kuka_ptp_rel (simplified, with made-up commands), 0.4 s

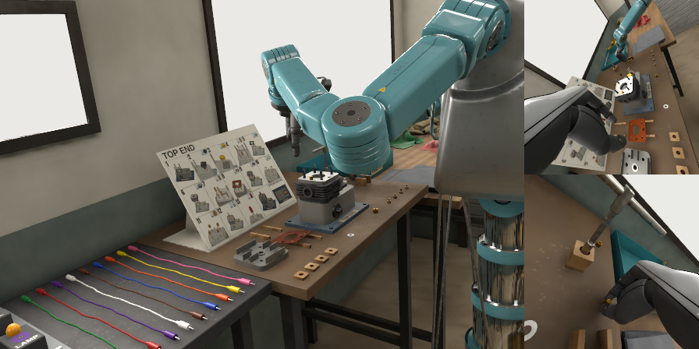R joints 44 31 -55 59 18 -54 66, 578 -341 17, -1 0 -100, 87 -49 -1, 0, tips 15 36 124, 16 56 125, 6 44 68. L joints 25 59 -12 122 82 -79 -17, 392 269 274, 0 0 -100, -57 82 0, 15, tips 15 -26 124, 16 -67 126, 7 -43 74. Torso joints 449. Base. Camera -193 1107 498, 62 -74 -26, -78 -61 -10

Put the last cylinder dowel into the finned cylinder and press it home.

R: PTP_REL {A1 -1.83, A2 7.12, A3 0.86, A4 16.07, A5 3.06, A6 -6.07, A7 -2.83}
R: SET_middle({middle_x 0.1, middle_y 0.2, middle_z -3.2})
L: PTP_REL {A1 -0.02, A2 0.02, A3 0.02, A4 0.06, A5 0.00, A6 0.01, A7 0.04}
L: GRIP(14.6)
